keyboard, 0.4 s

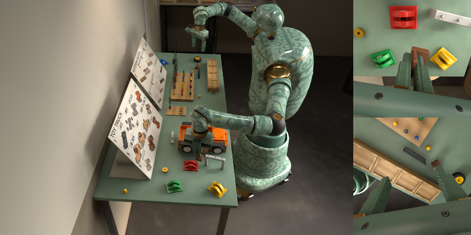R 136 795 1567, -1 100 1, -67 -1 74, 71. L 86 871 750, -1 100 -1, 95 1 -30, 6. Base. Camera 1017, 0 66 75, 100 0 0

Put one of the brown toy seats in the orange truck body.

L> d16 w104 q10 x6
